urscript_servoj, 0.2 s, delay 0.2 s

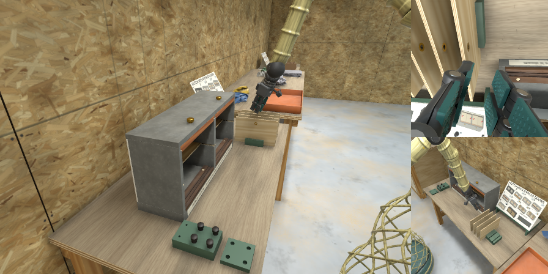R joints 137 29 -21 115 36 9 139, 626 -595 244, 31 -22 -93, 53 85 -2, 26. Torso joints 797. Base. Camera 700 654 632, 15 -90 -42, -99 -16 -1
servoj([2.3956, 0.5044, -0.3653, 2.0061, 0.6265, 0.1501, 2.4332])
rq_move(196)
set_torso([0.797])
set_base([0.000, 0.000, 0.0000])

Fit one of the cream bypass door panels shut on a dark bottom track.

servoj([2.2413, 0.4020, -0.4530, 1.7922, 0.5705, -0.2500, 2.3544])
set_base([0.000, 0.000, 0.0001])
